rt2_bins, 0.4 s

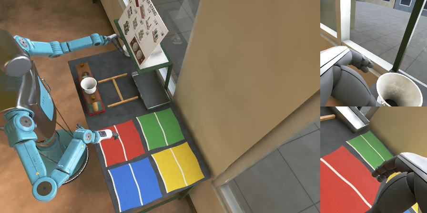R 404 -287 173, 0 0 -100, 98 18 0, 87, tips 15 -4 124, 21 97 126, 4 97 125. L 664 474 88, 70 -32 -64, -42 -91 0, 96, tips 15 13 123, 21 -105 124, 4 -106 125. Base. Camera 405 -844 1500, 23 45 -86, 95 -29 10

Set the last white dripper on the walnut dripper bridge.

0 128 128 128 128 128 128 23 128 128 128 128 128 128 128 128 128 133 126 122 128 128 129 0 128 128 128 128 128 128 128 128 128 128 128 128
